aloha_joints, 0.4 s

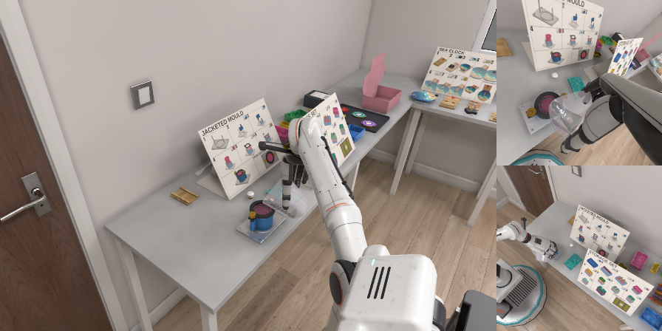R joints 44 -10 89 -30 87 -8, 406 -319 169, -4 17 -99, 50 -85 -16, 116, tips 21 -6 178, 29 138 179, 6 125 179, -17 129 173, -39 131 153. Torso joints 168. Base. Camera -30 474 879, 50 -66 -56, -80 -61 1
[0.764, -0.170, 1.557, -0.532, 1.521, -0.148, 0.85, 0.021, -0.006, 0.178, 0.029, 0.138, 0.179, 0.006, 0.125, 0.179, -0.017, 0.129, 0.173, -0.039, 0.131, 0.153, 0.168, 0.000, 0.000, 0.000]

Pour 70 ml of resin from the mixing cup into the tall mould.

[0.760, -0.170, 1.556, -0.538, 1.522, -0.144, 0.74, 0.021, 0.014, 0.181, 0.029, 0.130, 0.181, 0.006, 0.116, 0.178, -0.017, 0.128, 0.173, -0.039, 0.131, 0.153, 0.168, 0.000, 0.000, 0.000]
